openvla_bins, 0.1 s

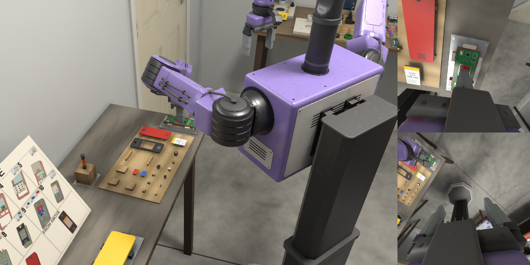R 201 -288 1382, -3 79 61, 82 -33 47, 94. L -71 -55 1599, -2 79 61, 26 -58 77, 0. Base. Camera 962, 3 -80 -61

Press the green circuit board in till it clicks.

128 128 128 128 128 128 255 128 123 124 128 127 128 0 128 128 128
